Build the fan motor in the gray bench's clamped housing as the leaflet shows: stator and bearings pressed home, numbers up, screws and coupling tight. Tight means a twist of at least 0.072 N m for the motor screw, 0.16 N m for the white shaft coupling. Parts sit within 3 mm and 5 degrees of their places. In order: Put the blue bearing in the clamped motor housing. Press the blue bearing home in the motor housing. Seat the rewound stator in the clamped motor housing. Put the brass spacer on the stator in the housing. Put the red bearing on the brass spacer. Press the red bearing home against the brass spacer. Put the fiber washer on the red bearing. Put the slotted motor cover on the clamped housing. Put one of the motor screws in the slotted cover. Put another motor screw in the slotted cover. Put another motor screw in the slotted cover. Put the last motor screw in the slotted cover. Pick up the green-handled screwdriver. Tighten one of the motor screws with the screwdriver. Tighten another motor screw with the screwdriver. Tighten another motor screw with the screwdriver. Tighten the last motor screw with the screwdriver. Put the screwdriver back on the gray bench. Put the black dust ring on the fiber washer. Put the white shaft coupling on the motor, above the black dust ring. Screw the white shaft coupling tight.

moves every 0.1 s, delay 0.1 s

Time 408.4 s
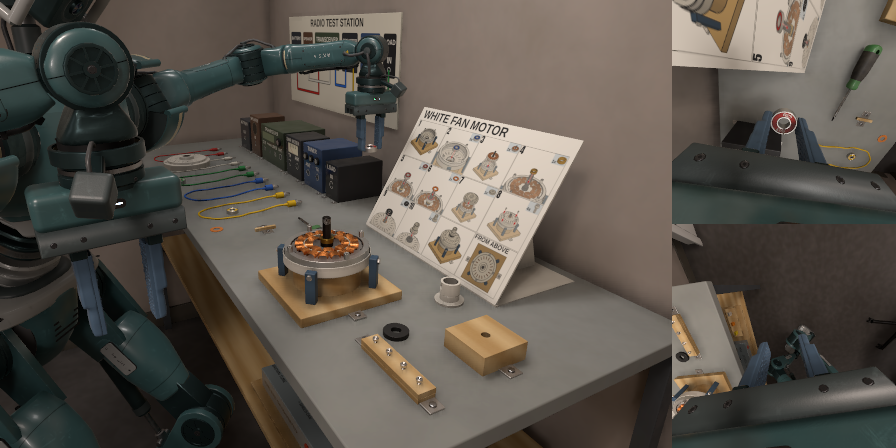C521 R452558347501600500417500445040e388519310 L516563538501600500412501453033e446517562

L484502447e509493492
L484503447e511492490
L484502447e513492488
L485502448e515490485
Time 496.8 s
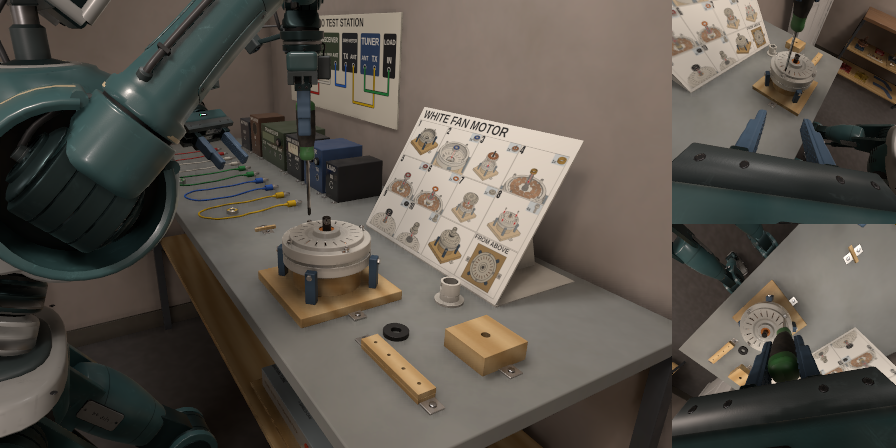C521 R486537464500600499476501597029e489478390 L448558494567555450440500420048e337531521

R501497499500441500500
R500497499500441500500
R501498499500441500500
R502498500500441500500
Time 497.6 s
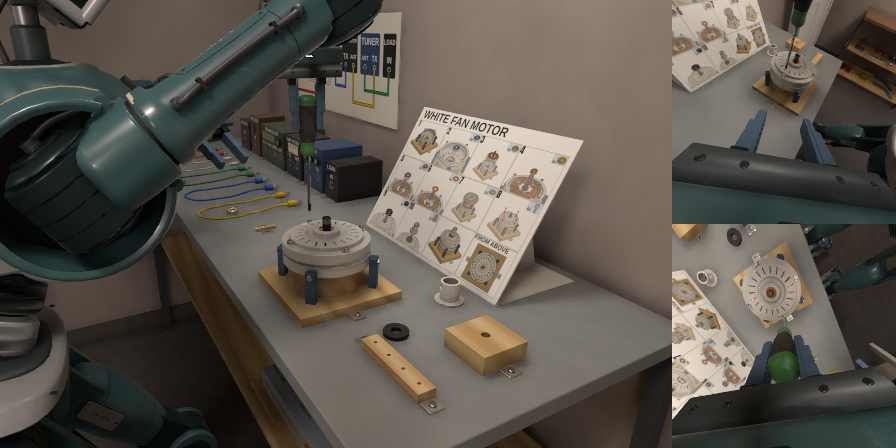C521 R487535464500600500409500459029e498489391 L448558494567555450440500420048e337531521

R502499503500441500500
R501501504500441500500
R501502503499441500500e504511505
R500502502499441500500
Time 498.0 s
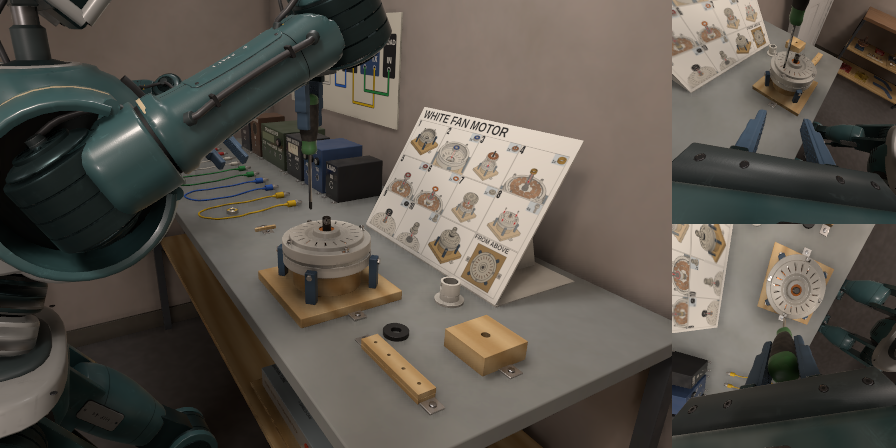C521 R488536465501600500473500404029e500495393 L448558494567555450440500420048e337531521

R500501503500441500500
R500502503500440500500
R499502502499441500500
R498502502499442500500e499501502
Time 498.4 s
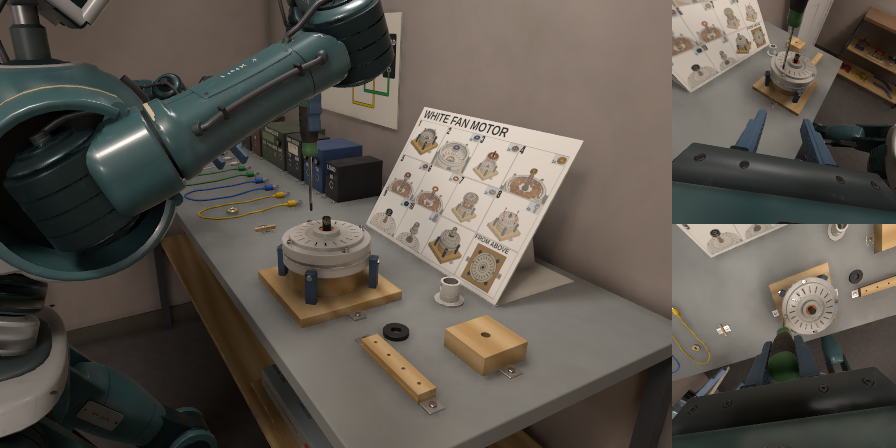C521 R488536466500600500557499417029e502500395 L448558494567555450440500420048e337531521

R499501502500446500500e498496500
R499501501500453500500
R499501500500471500500
R499501500500489500500
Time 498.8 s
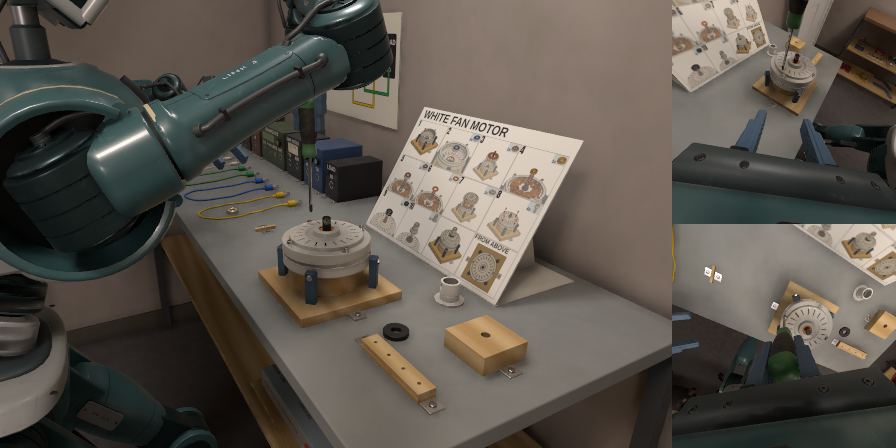C521 R487537467500600500595500469029e502500396 L448558494567555450440500420048e337531521

hold
hold
R500503498
R499506496
R499507496
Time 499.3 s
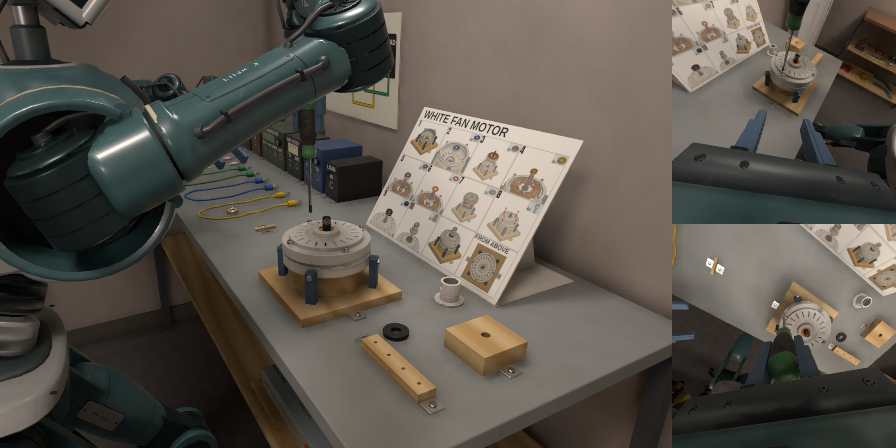C521 R487538466500600500595500470029e502501395 L448558494567555450440500420048e337531521

R500507498500499501500
R500506500
R500506500500504500500
R501504500500525500500
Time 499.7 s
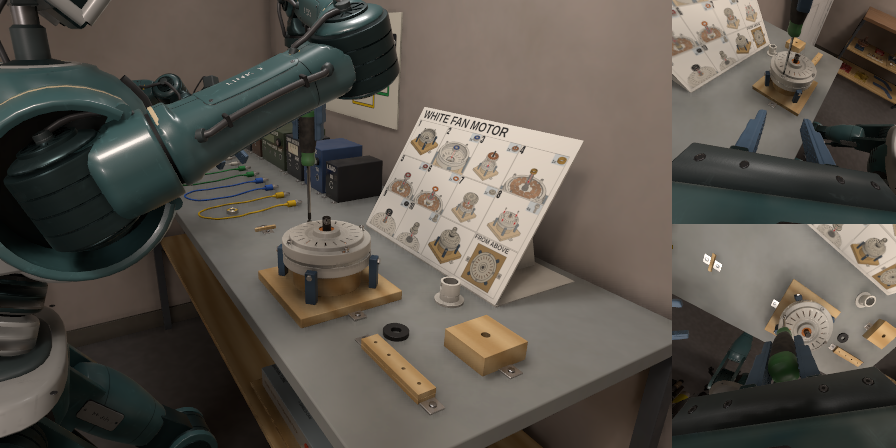C521 R487541465500600500595500468029e503502394 L448558494567555450440500420048e337531521

R502503500500546500500e498491497
R502502499500557500500
R501502498500560499500
R501502498500560499500
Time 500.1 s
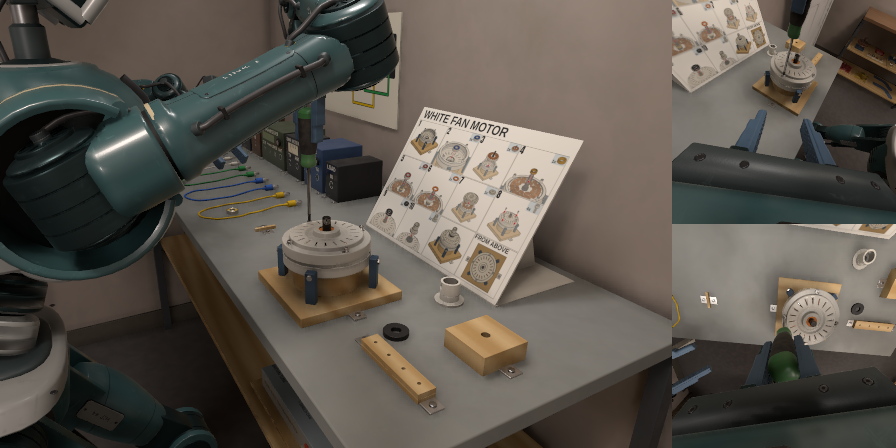C521 R487541465500600500557500418029e502498393 L448558494567555450440500420048e337531521

R501502498500561500500e495487495
R501502497500560500500
R500503497499561500500
R500503497499561500500
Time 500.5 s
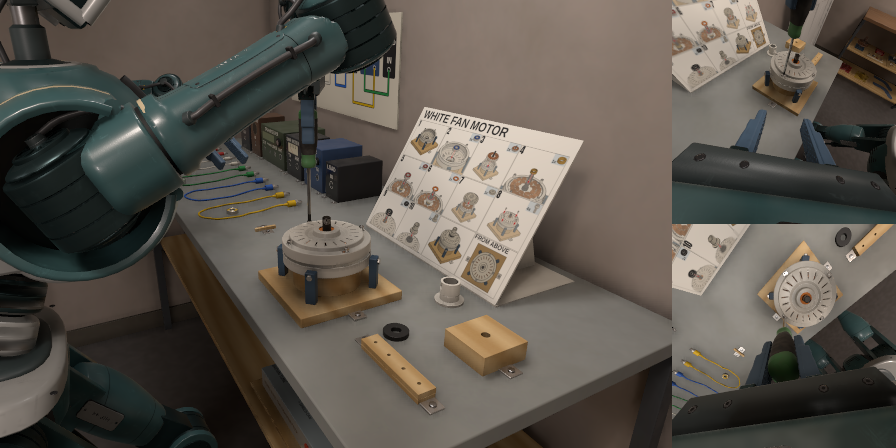C521 R487541464500600501473500404029e501493391 L448558494567555450440500420048e337531521

R499503498499560500500
R498503498499560500500e490484498
R498503498499560500500
R497503498499560500500
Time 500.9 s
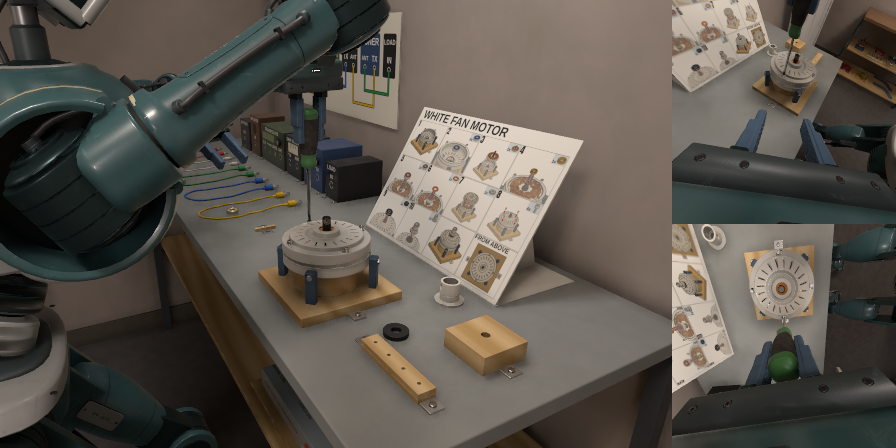C521 R487541464500600501409500460029e497487389 L448558494567555450440500420048e337531521

R498503499498561500500
R498503500498561500500
R498504500498561500500e485484503
R498504500499560500500e483483503
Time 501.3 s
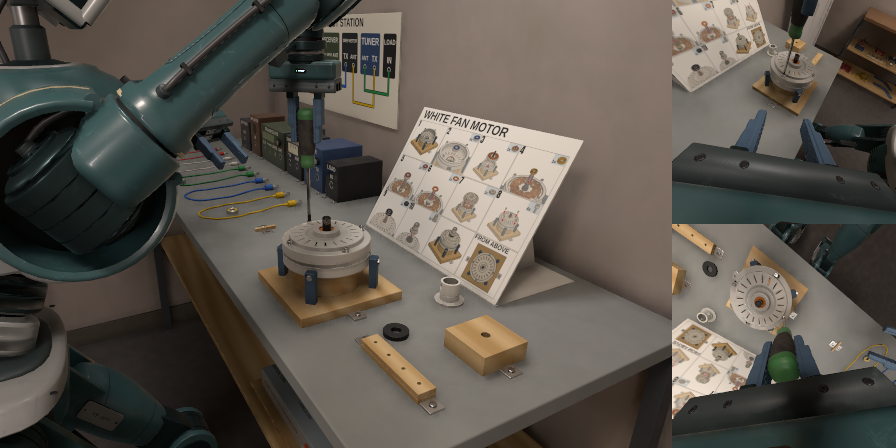C521 R486541464500600501411500546029e492481389 L448558494567555450440500420048e337531521

R498504500499560500500e482485504
R499504501498560500500
R499504501498560500500
R500504501499560500500
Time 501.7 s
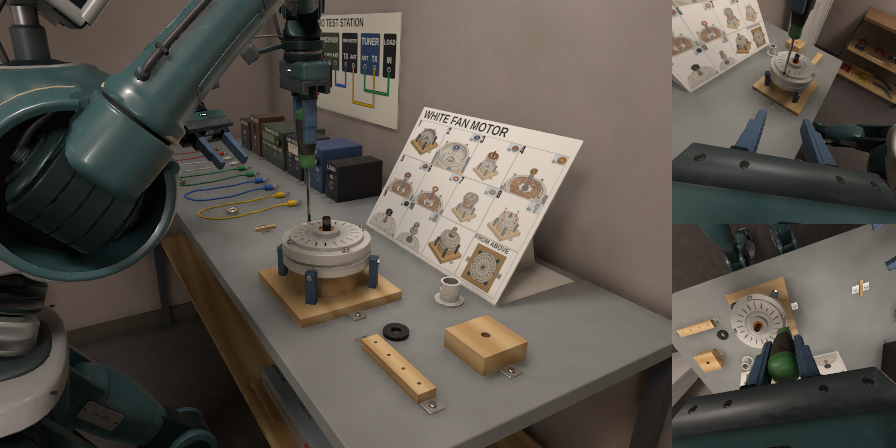C521 R485541465500600501478499598029e485475390 L448558494567555450440500420048e337531521

R500504500499557500500
R500504500499536500500
R500504500498514500500
hold
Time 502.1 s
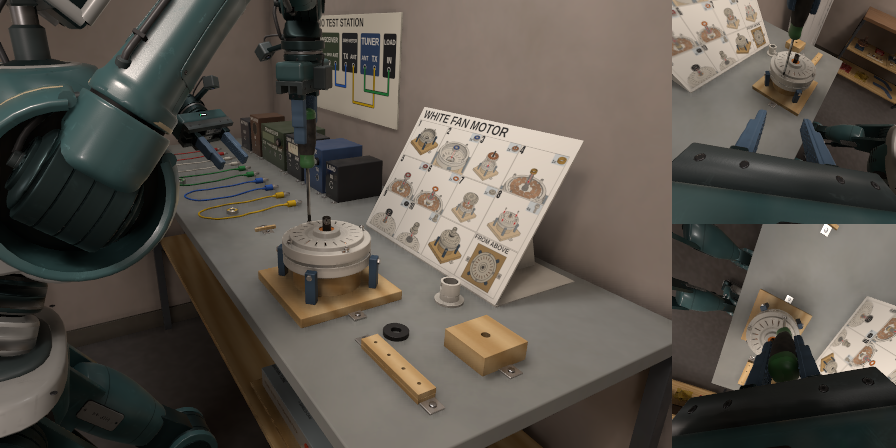C521 R485541465500600501541499591029e480472392 L448558494567555450440500420048e337531521

hold
R500497498
R501492498499496500500
R500491498499475500500
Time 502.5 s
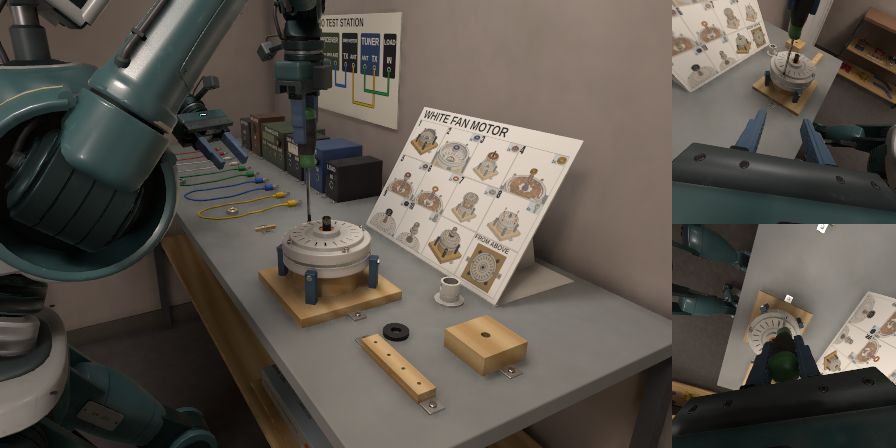C521 R486540465500600500541500591029e480472391 L448558494567555450440500420048e337531521

R499496499500453500500e513507497
R500500499500443501500e516510496
R501501498500441501500
R501500498500441500500
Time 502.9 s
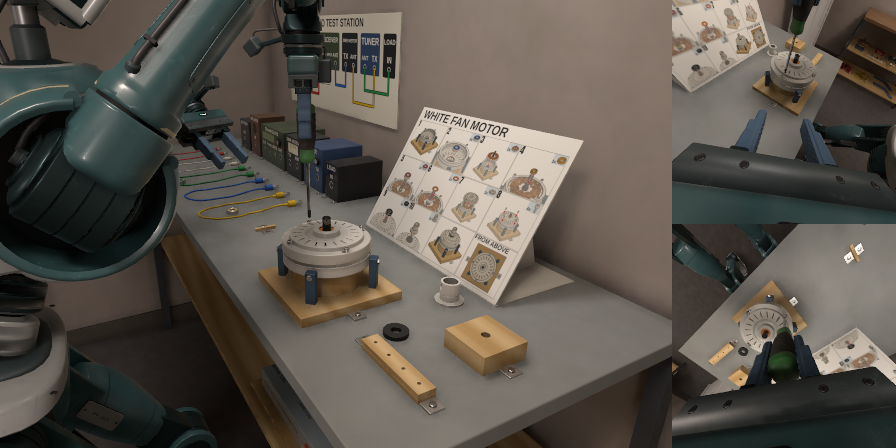C521 R486538464500600499475500597029e486476390 L448558494567555450440500420048e337531521

R501500499500441500500
R501500499500440501500
R501500500500441501500e513513499
R501500500500440500500
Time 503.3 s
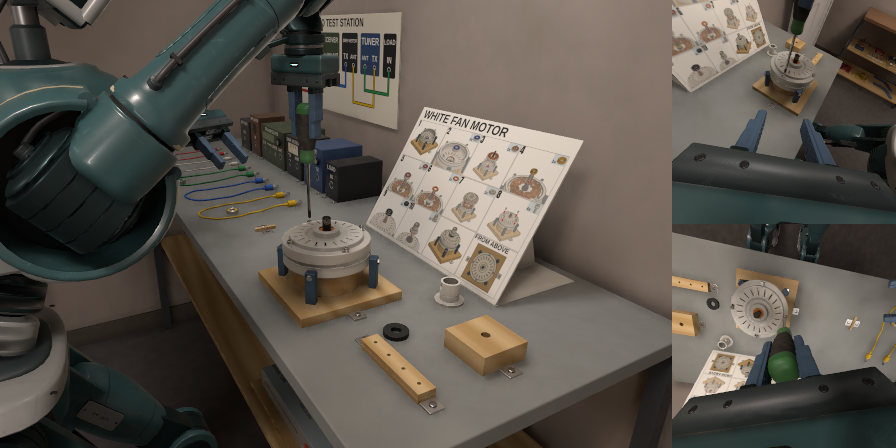C521 R486539464500600499410500543029e493482389 L448558494567555450440500420048e337531521

R501500500500440500500
R502501500500440501500
R502501501500441501500e509514502
R501500501500441500500
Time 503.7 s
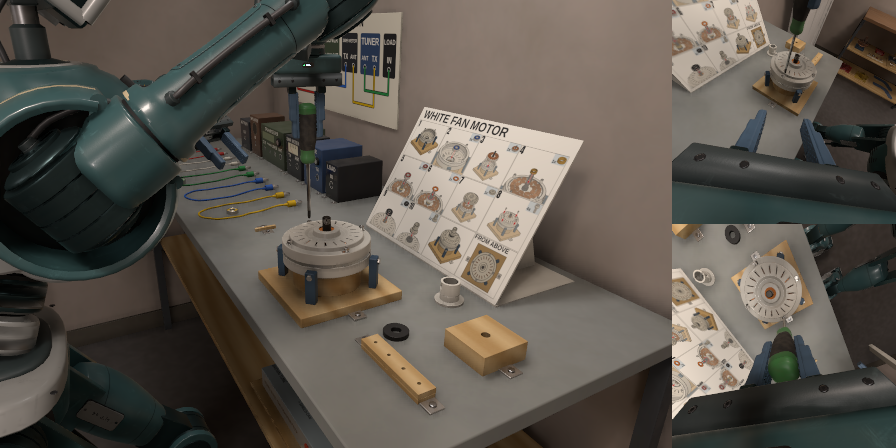C521 R487539464500600499414499448029e498489390 L448558494567555450440500420048e337531521

R501500502500440500500
R501500502500440500500
R501501502500441500500e505511504
R500501502500441500500
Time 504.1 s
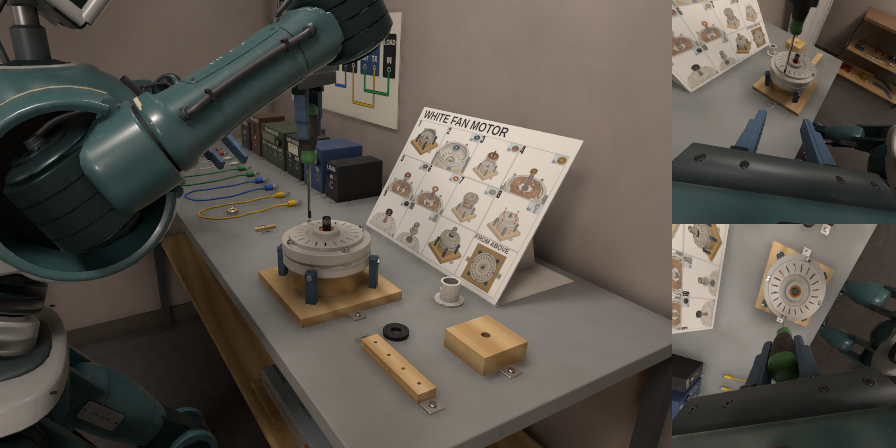C521 R487539464500600500475500403029e501494392 L448558494567555450440500420048e337531521

R499500502500441501500
R499500502500441500500
R499500502500441500500
R498501501499440500500e502509504
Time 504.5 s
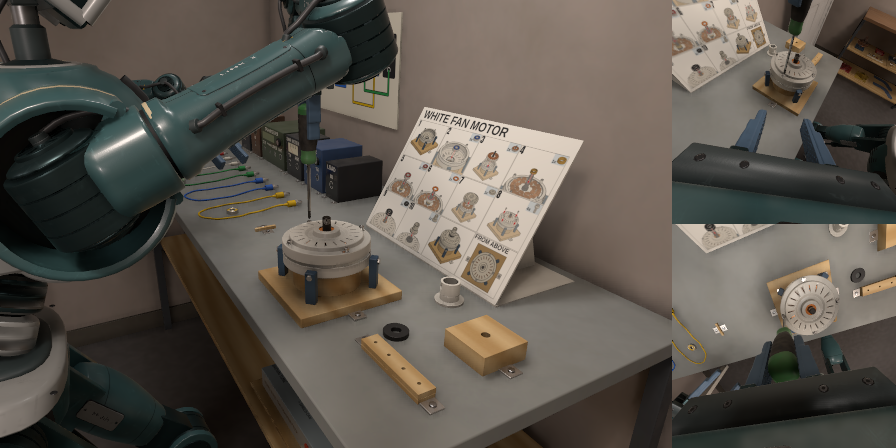C521 R487539465500600500558500419029e503500394 L448558494567555450440500420048e337531521

R498501501500444500500
R499503501500464500500
R500506500500491500500
R501505499500523500500
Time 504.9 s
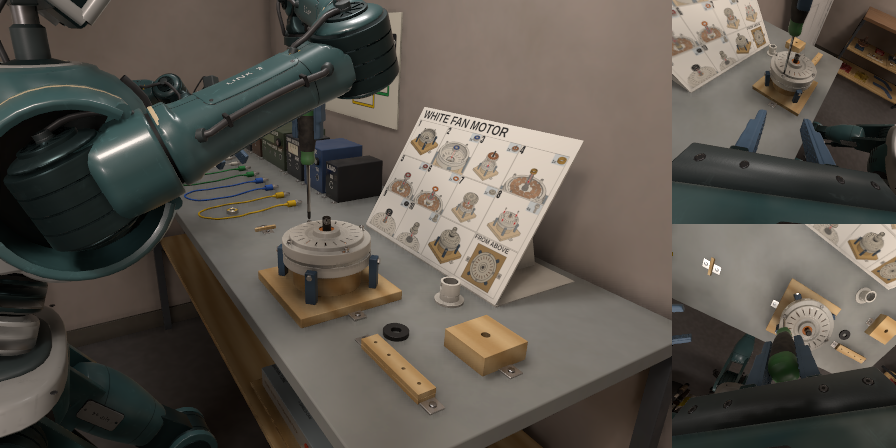C521 R487541466500600499595500470029e503503395 L448558494567555450440500420048e337531521

R501502499500547500500
R501501499500557500500e497489496
R501501498500559500500
R501501498500559500500
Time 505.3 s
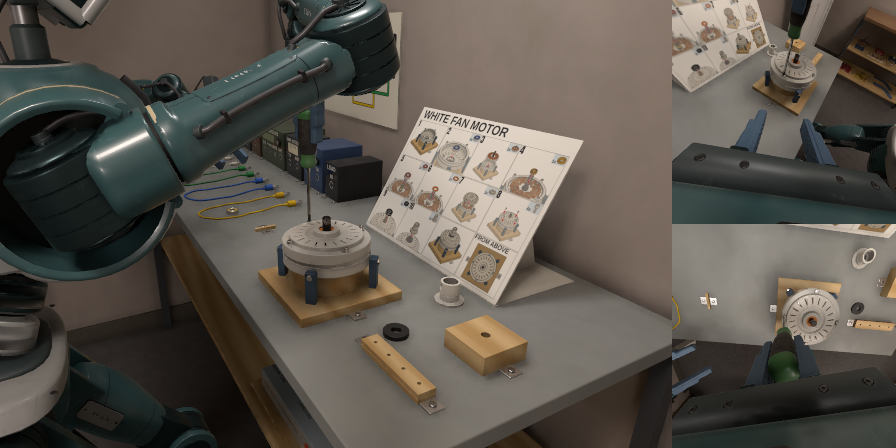C521 R487541465500600500556500417029e503499393 L448558494567555450440500420048e337531521

R501501498500559500500
R500501498499559500500e494487496
R500502498499560500500
R499502498499560500500
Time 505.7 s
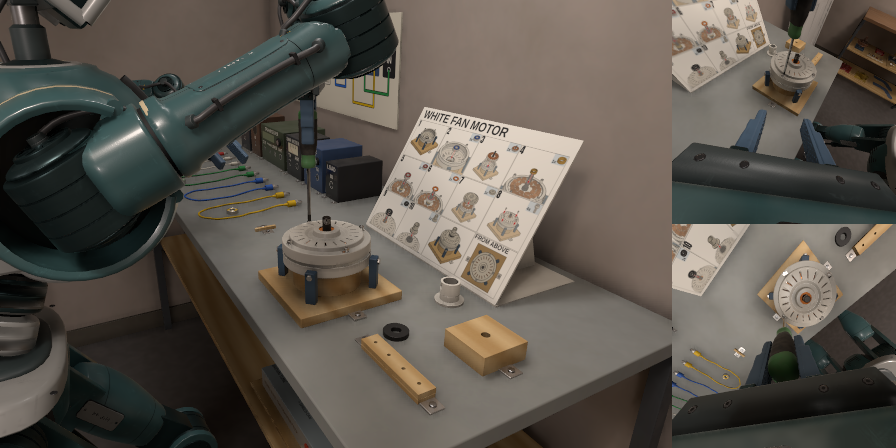C521 R487541464500600500472500404029e501494391 L448558494567555450440500420048e337531521

R499502498499559500500
R499502498499560500500e492485497
R498502498499559500500
R498502498499559499500
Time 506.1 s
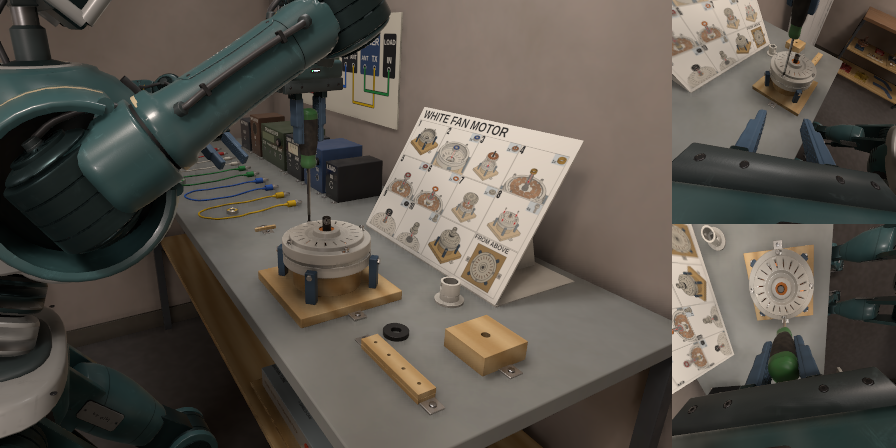C521 R487541464499600500408500461029e498488390 L448558494567555450440500420048e337531521

R498502499499560500500
R498502500499560500500e487485501
R498502500499559500500
R498503500499559500500
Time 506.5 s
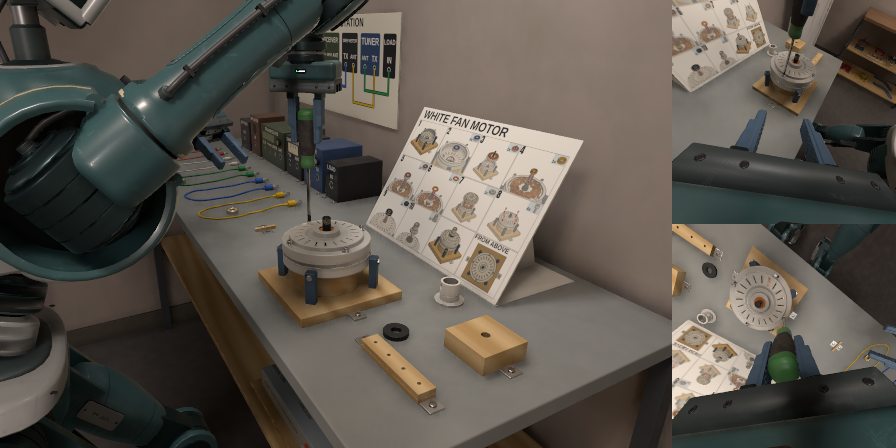C521 R486541464500600501411499546029e493482389 L448558494567555450440500420048e337531521

R499503500499559500500e483485504
R499503501498559500500
R499503501498559500500
R500503501498560500500
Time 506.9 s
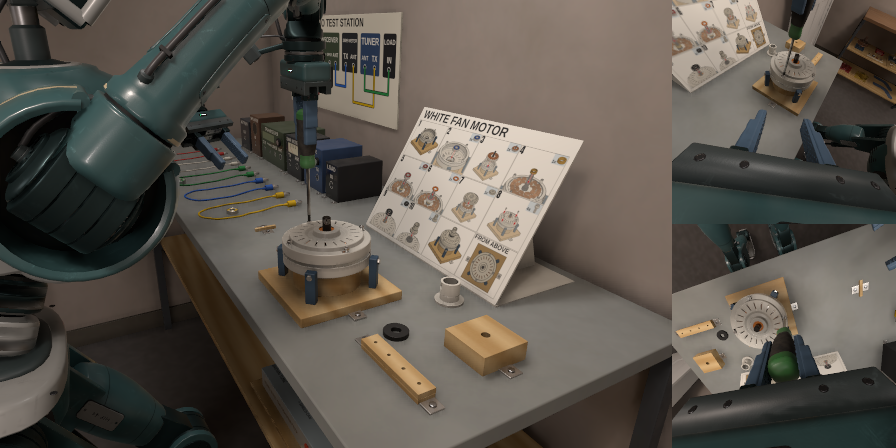C521 R486541465500600501479499598029e486476390 L448558494567555450440500420048e337531521

R500503500498556500500
R500503500498536499500
hold
hold
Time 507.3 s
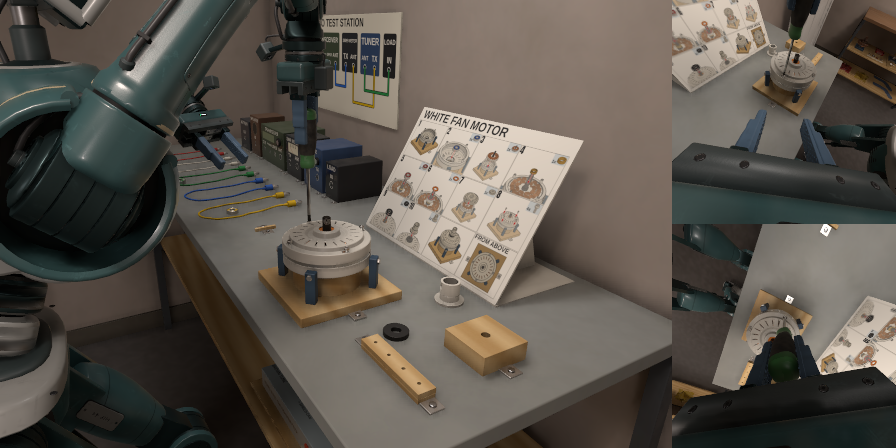C521 R485541465500600501542499591029e481473391 L448558494567555450440500420048e337531521

hold
R501497498
R501491498499495500500
R500491498499475500500
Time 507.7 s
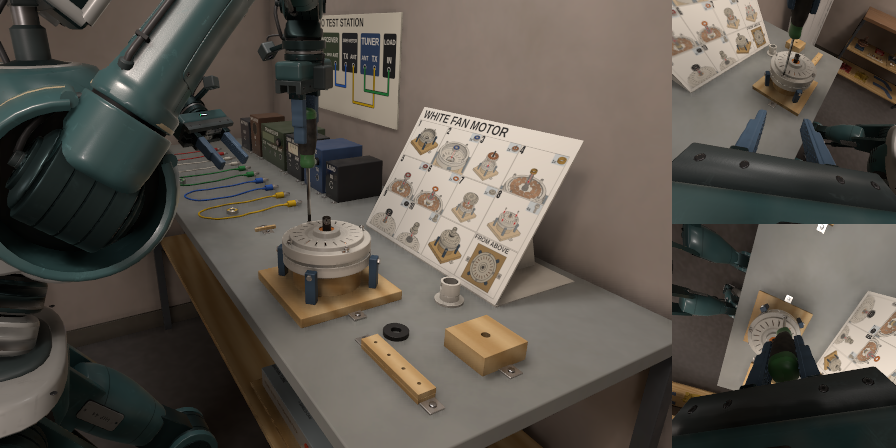C521 R486539465500600500540500592029e481473391 L448558494567555450440500420048e337531521

R499496499499453500500e512507498
R500500499500442500500e515510498
R500500499500440501500
R500500499500441501500
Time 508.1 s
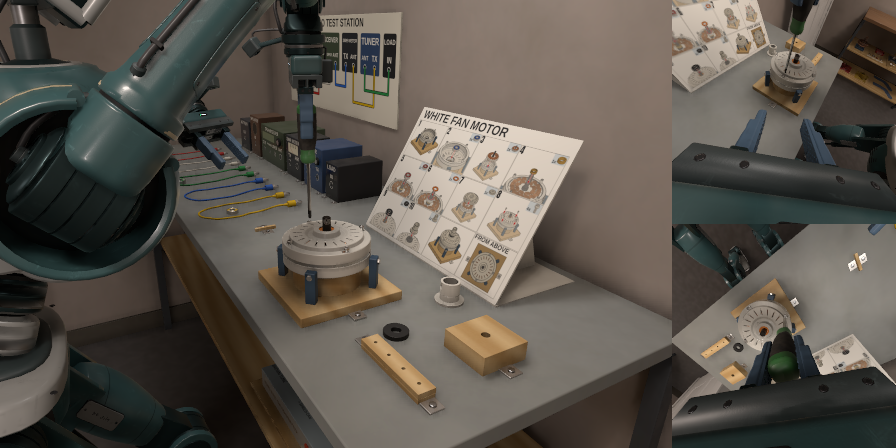C521 R486539464500600499465501594029e487477390 L448558494567555450440500420048e337531521

R501500499501440500500
R501501499501441500500
R501500499500441500500e512513500
R501500500500441501500
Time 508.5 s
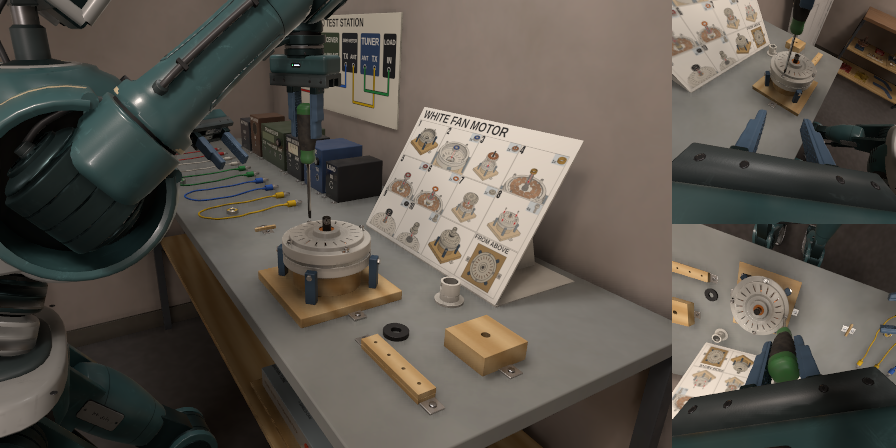C521 R486539464500600500406500533029e494483389 L448558494567555450440500420048e337531521

R501500501500441501500
R502501501500441500500
R502500501500441500500e508512503
R501500501500440500500
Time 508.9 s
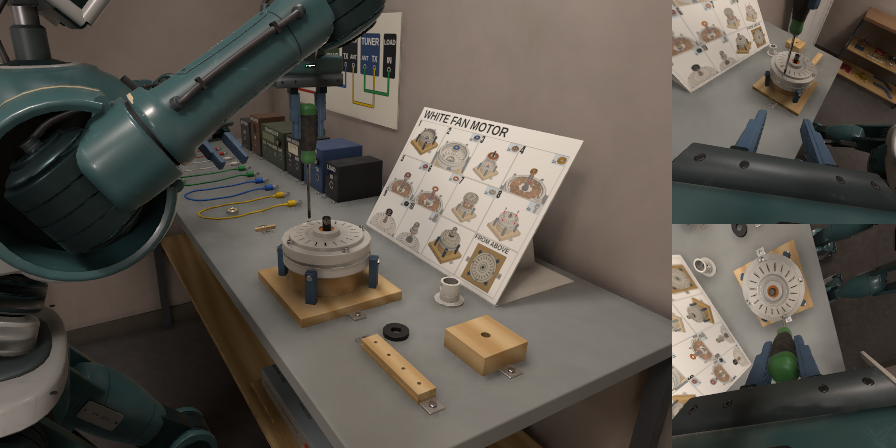C521 R487539464500600500414500449029e498490390 L448558494567555450440500420048e337531521

R501500501500440500500
R500501502500440500500
R500501502500440500500e504511504
R500501502500441500500
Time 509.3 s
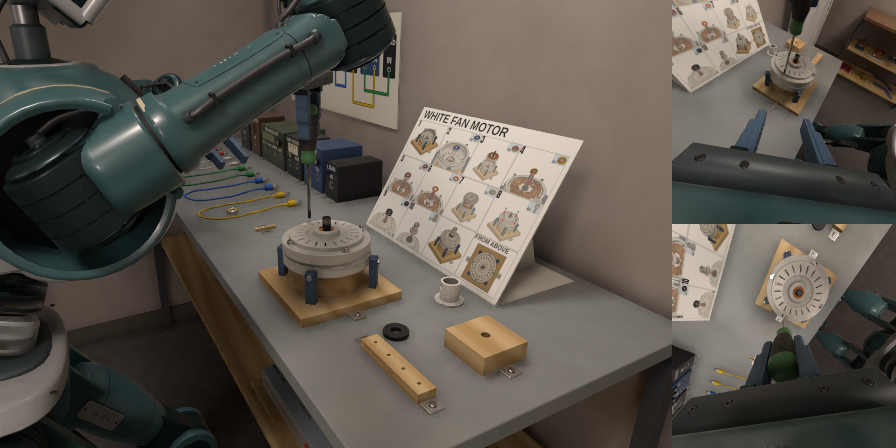C521 R487539465500600500486500401029e501495392 L448558494567555450440500420048e337531521

R500500501500441500500
R499500501499441500500
R498500502499440500500
R498500502500440500500e502508504
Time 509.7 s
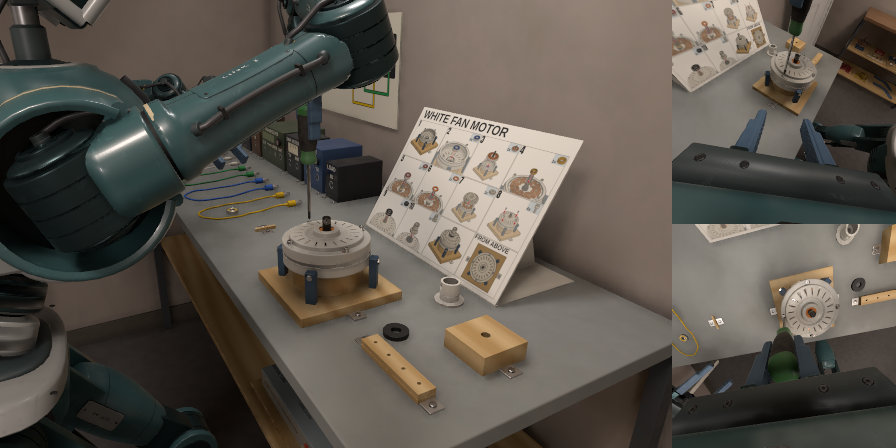C521 R487540465500600499567500426029e503500394 L448558494567555450440500420048e337531521

R499501501500444500500
R499504500500465500500
R499506500500491500500
R501504500500522500500
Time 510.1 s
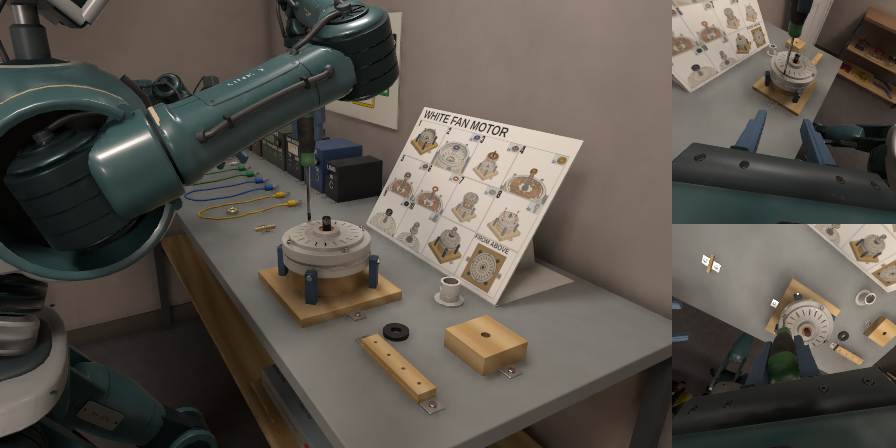C521 R487541465500600500595500468029e504503395 L448558494567555450440500420048e337531521

R501502499500546500500
R501501499500558500500
R501501498500560500500e497488495
R501501498500559500500
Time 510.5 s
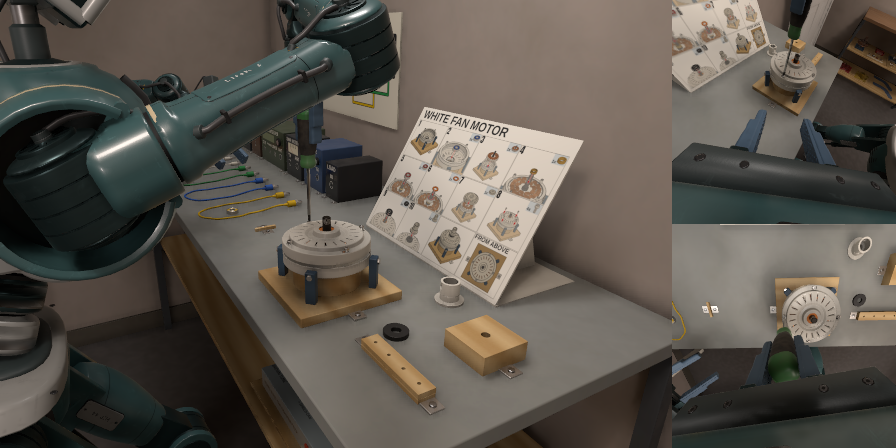C521 R487541465500600500546500411029e503500393 L448558494567555450440500420048e337531521

R501501498500559500500
R500501498500560500500
R500501498500560500500e495487496
R500501498499559500500
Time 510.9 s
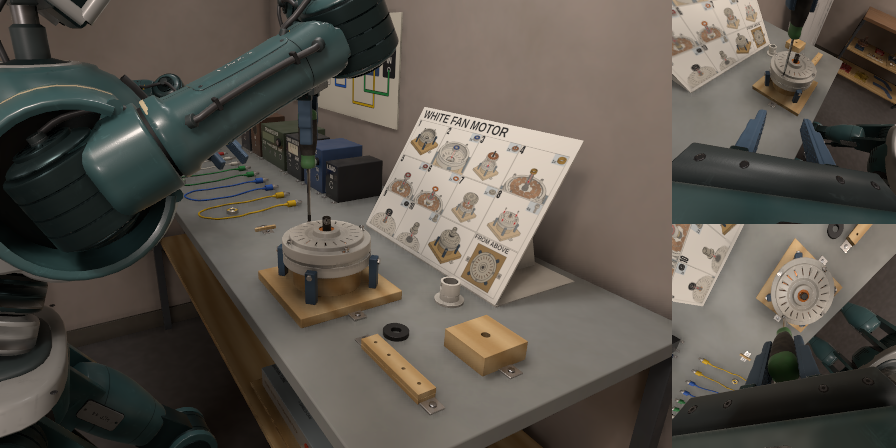C521 R487541464500600500462500408029e501495391 L448558494567555450440500420048e337531521

R499501498499560500500
R499502498499560500500
R498502498499560500500e491485498
R498502499499559500500
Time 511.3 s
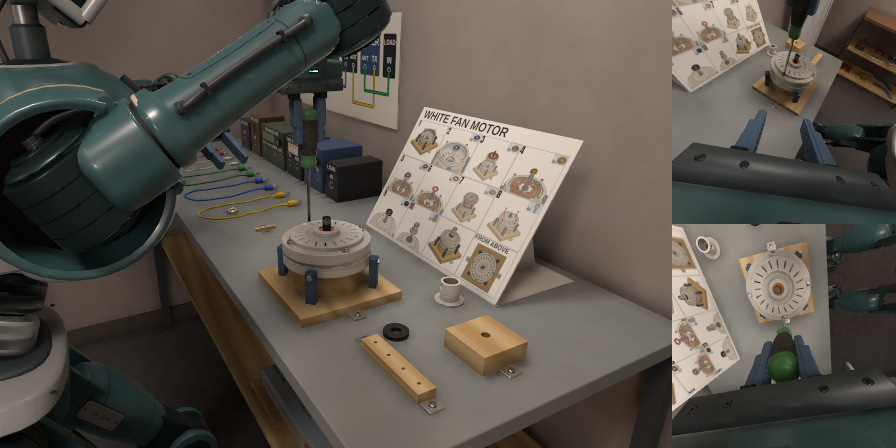C521 R487541464500600500404500472029e498489390 L448558494567555450440500420048e337531521

R498502499499559500500
R498502500499560500500
R499502500499559500500e486485501
R499502500499560500500
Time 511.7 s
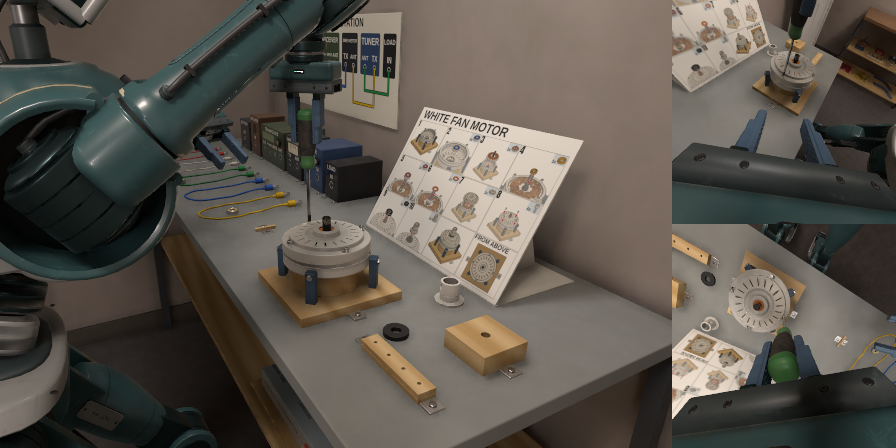C521 R486541464500600501417499555029e494483389 L448558494567555450440500420048e337531521

R499502500498560500500
R499503501498560500500
R499503501498560499500e481485505
R499503500498560499500
